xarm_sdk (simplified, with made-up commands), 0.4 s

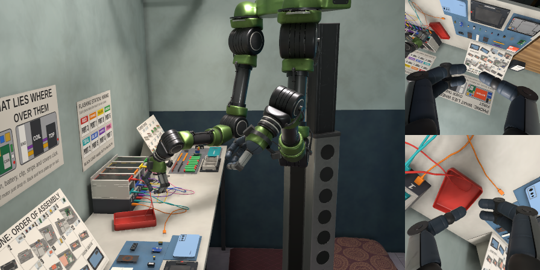R 546 -93 134, 16 5 -99, -56 82 -5, 20, tips 0 -19 130, 12 18 131, -12 18 131. L 425 450 396, 56 -47 -68, 41 87 -26, 20, tips 0 19 129, 12 -18 130, -12 -18 131. Base. Camera 812 1474 735, -28 -93 -23, -95 30 -3
right.set_servo_cartesian([546.0, -92.6, 134.1, -177.3, 9.3, -145.1])
right.set_gripper_position(134)
right.move_thumb(0.0, -18.9, 129.8)
right.move_index(11.5, 17.9, 131.0)
right.move_middle(-11.5, 18.4, 130.7)
left.set_servo_cartesian([425.3, 450.0, 395.6, -158.9, 43.2, 169.6])
left.set_gripper_position(136)
left.move_thumb(0.0, 19.2, 129.4)
left.move_index(11.5, -17.9, 130.3)
left.move_middle(-11.5, -18.3, 130.5)
base.move(0.0, 0.0, 0.0)

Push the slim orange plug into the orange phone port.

right.set_servo_cartesian([534.6, -17.5, 70.9, -175.6, 11.0, -111.2])
right.set_gripper_position(136)
right.move_thumb(0.0, -19.0, 130.2)
right.move_index(11.5, 18.3, 131.0)
right.move_middle(-11.5, 18.7, 130.6)
left.set_servo_cartesian([425.6, 450.0, 395.5, -158.9, 43.2, 169.6])
left.set_gripper_position(135)
left.move_thumb(0.0, 19.6, 130.0)
left.move_index(11.5, -18.4, 130.2)
left.move_middle(-11.5, -18.3, 130.4)
base.move(0.1, -0.1, 0.0)
